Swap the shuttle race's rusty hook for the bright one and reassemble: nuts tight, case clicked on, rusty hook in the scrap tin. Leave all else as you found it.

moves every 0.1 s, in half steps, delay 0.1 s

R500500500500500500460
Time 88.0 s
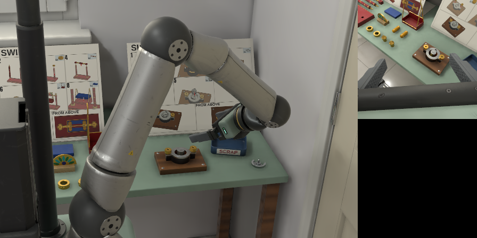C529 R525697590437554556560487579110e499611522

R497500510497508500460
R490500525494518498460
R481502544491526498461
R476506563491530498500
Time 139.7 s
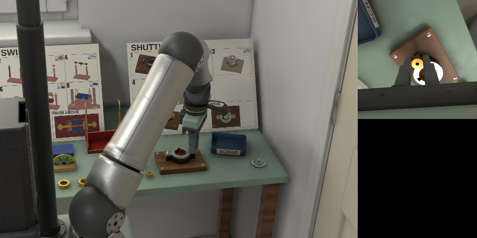C529 R521739627500600500493500400018e508631552

R499498502500388500500
R500498500500386500500
R500498500499388502500
R500498500499396502500
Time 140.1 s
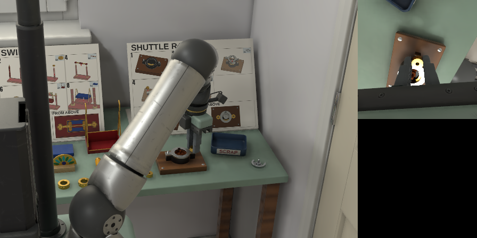C529 R521739627500600500571500430018e516634550

R500498500500436500500
R500498500502478501500
hold
R500498500500500500500
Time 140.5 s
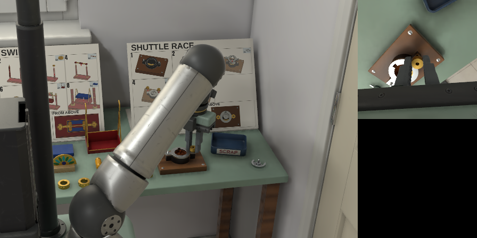C529 R521739627500600500588500453018e518636549

hold
R500498500500500500510
hold
hold
hold
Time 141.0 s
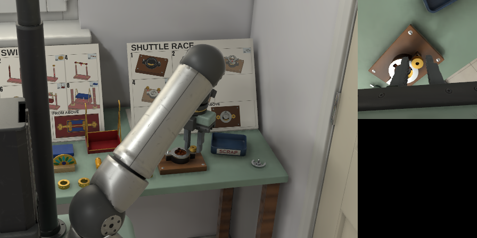C529 R521739627500600500588500453028e518636549

R500502500500508500500
R500502500500548500500
R500500500500590500500
R498498499500610500500
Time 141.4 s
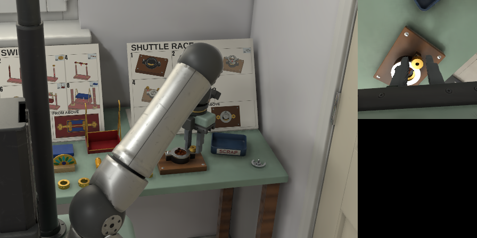C529 R521739627500600500566500425028e515634550

R500500500500612500500
R500500500500612500500
R500500500500612500500
R500500500500612500500
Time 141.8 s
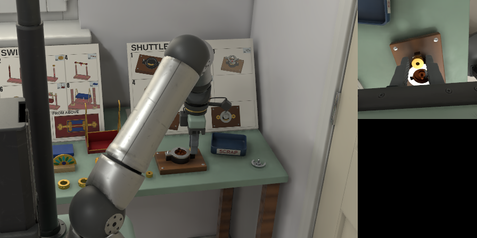C529 R521739627500600500486500401028e508631552

R500500500500612500500
R500500500500612500500e459490515
R500500500500614500500
R500500500500614500500
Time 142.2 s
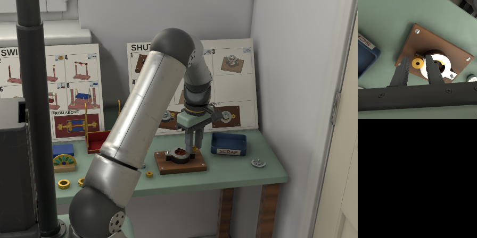C529 R521739628500600501416500446028e500629555

R500500500500612500500
R500500500500612500500
R500500500500612500500
R500500500500612500500
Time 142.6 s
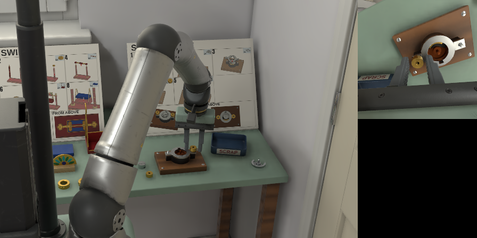C529 R521739628500600501404500529028e493628558

R498500499499612502500
R500500500499612502500
R500500500500612500500
R500500500500612500500
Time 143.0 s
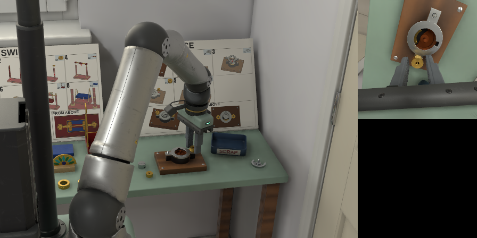C529 R521739627500600500460500592028e486629561

R500500500500612500500
R500500500498612499500e461508519
R500500500498612499500
R500500500500612500500
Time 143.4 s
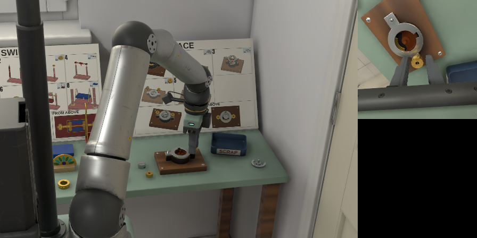C529 R521739627500600499543501590028e478630565

R500500500500614500500
R500500500500612500500
R500500500500612500500
R500500500500612500500
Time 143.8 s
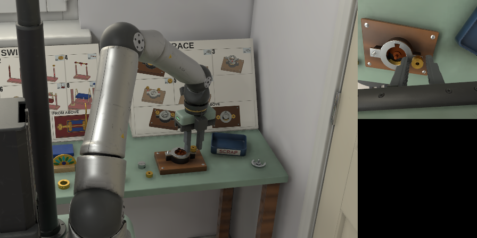C529 R521739627499600500597501525028e472632568

R500500500498612499500
R500502500498612499500
R500500500501606498500e463518516
R498500499500566500500
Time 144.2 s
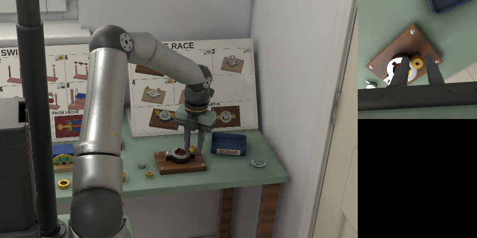C529 R521739627500600500583500445028e465636572

hold
hold
hold
R500500500500500500471
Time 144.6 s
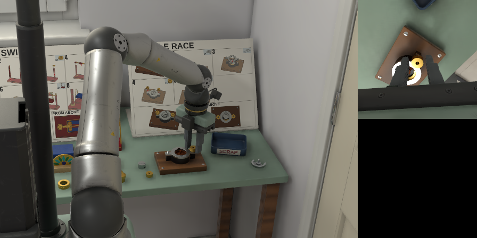C529 R521739627499600500578500437028e464637572

hold
hold
hold
R500500500500492500500
R500500500500452500500
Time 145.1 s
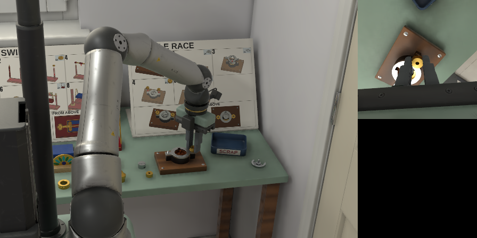C529 R521739627499600500578500437017e464637572

R500500500500408500500
R500500500500390500500
R500500500500388500500
R500500500500388500500
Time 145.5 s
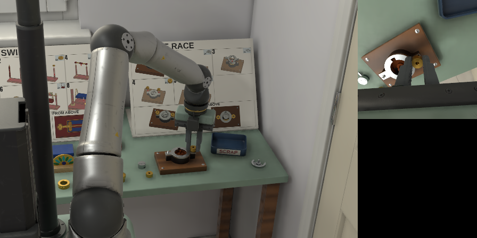C529 R521739627500600499600500500017e470633569

R500500500502388501500
R500500500502388501500
R500500500500388500500
R500500500500388500500
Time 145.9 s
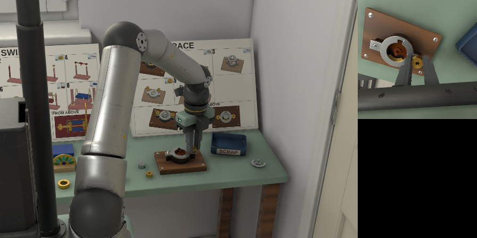C529 R521739627500600500565500576017e478630565

R500500500499388502500
R500500500499388502500e527496489
R500500500500388500500
R500500500500386500500
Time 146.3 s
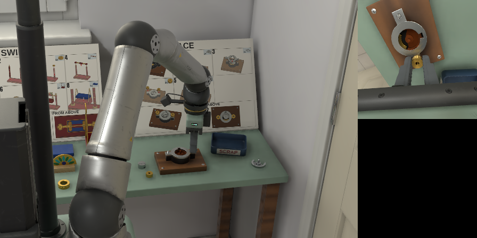C529 R521739627501600500485500599017e484629562

R500500500500386500500
R500500500500388500500
R500500500499388502500
R500500500499388502500
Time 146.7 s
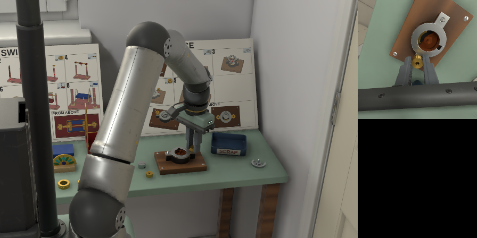C529 R521739627501600500415500552017e492628559

R500500500500388500500
R500500500500388500500
R500500500500388500500
R500500500500388500500
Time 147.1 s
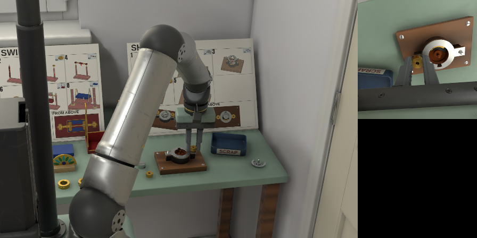C529 R521739627500600500405500469017e499629556

R500500500500388500500e527506489
R500500500500388500500
R500500500500388500500
R500500500500388500500
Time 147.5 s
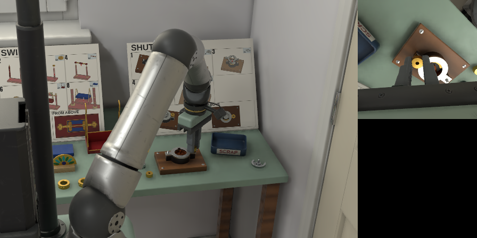C529 R521739627500600500462500408017e506630553

R500500500499388502500
R500500500499388502500
R500500500500388500500
R500500500500388500500
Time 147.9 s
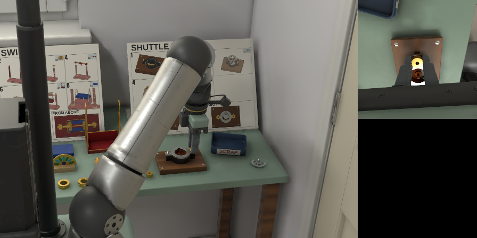C529 R521739627500600500545500411017e514633550

R500498500500396500500
R502498501500434500500
hold
hold
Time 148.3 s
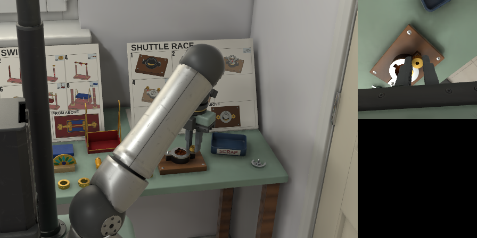C529 R521738627500600500588500453017e518636548

hold
R500500500500500500500
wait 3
R500500500500500500510
hold
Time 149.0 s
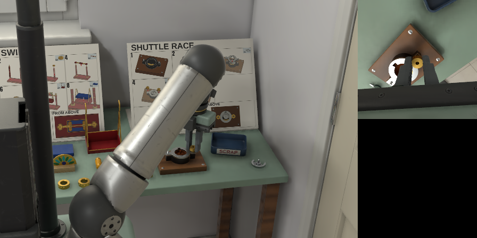C529 R521738627500600500588500453018e518636548

hold
hold
R500500500500520500500
R500500500500564500500
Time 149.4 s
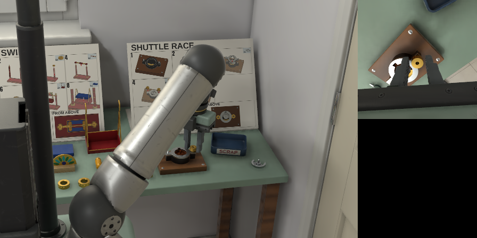C529 R521739627500600500586500448027e518635549

R499500502500598500500
R499500502500610500500
R502498501500612500500
R501500498500614500500
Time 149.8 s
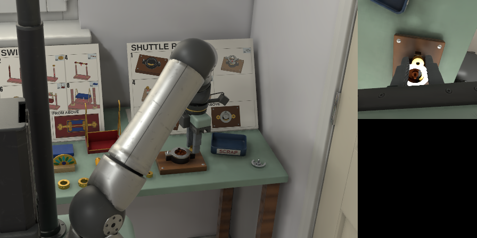C529 R521738628499600500523500403027e511632551

R500500500500612500500
R500500500500612500500
R500500500500614500500
R500500500500614500500
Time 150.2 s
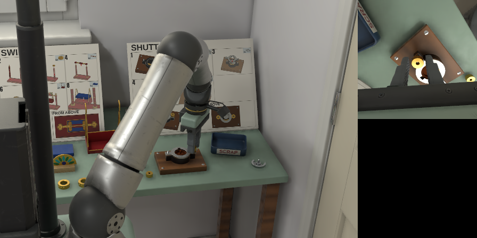C529 R521739627499600500440500420027e504630554

R500500500498612499500
R500500500498612499500
R500500500500612500500
R500500500500612500500
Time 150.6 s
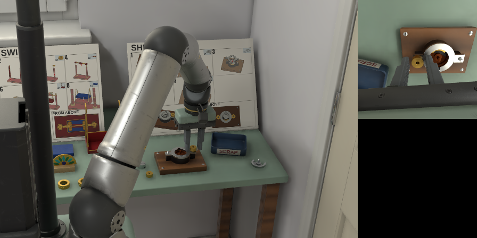C529 R521739628500600500400500493027e497628557

R500500500500612500500
R500500500500612500500e460498516
R500500500500612500500
R499500502500612500500
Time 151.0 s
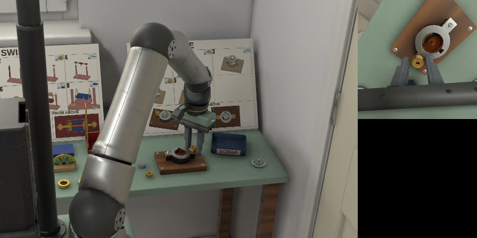C529 R521738628500600500430500571027e489628560

R501502498500612500500
R501502498500614500500
R498500499498614499500
R500500500498612499500
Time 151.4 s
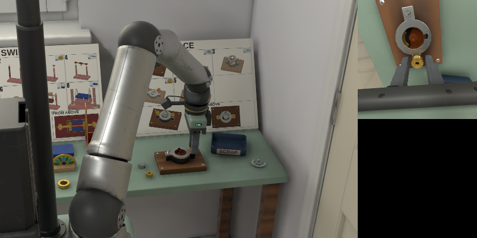C529 R521739627500600500509500600027e482629563

R500500500500612500500
R500500500500612500500
R499500502500612500500
R499500502500612500500
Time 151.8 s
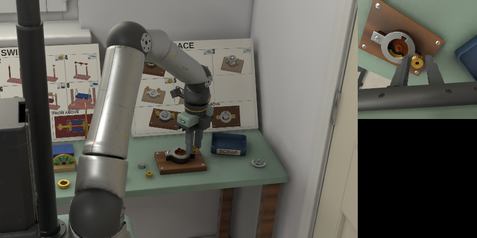C529 R521739628500600499581501558027e475631567

R501502498500612500500
R500502500500612500500
R500500500498612499500e459518518
R498500499498612499500
